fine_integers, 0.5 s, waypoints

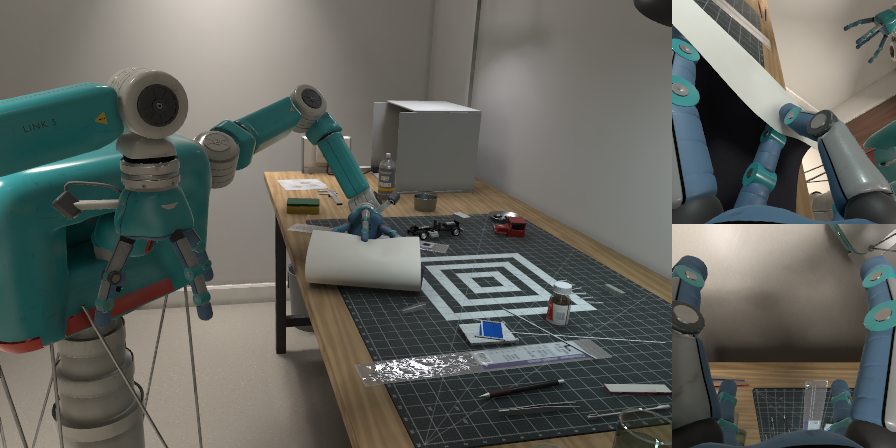R 439 -174 953, 0 0 -100, 0 100 0, 126, tips 0 -73 123, 72 0 123, 0 72 123, -72 0 123. L 372 404 841, 50 -86 -7, 4 -5 100, 0, tips 0 4 124, 76 0 122, 0 -6 128, -76 0 122. Camera 923 -551 1228, -52 80 -31, 83 55 3
43892,-17392,95304,26,-31398,4,12610,0,-7255,12322,7236,0,12329,0,7237,12328,-7237,0,12328,37162,40413,84054,15942,4363,3914,0,0,441,12424,7567,0,12163,0,-578,12765,-7551,0,12154

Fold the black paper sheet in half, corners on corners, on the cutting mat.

43909,-17388,95299,27,-31408,8,12610,0,-7253,12323,7235,0,12329,0,7235,12329,-7235,0,12329,37136,41344,83028,16440,4118,3591,0,0,-3093,8956,7656,0,12187,0,4773,6572,-7608,0,12134
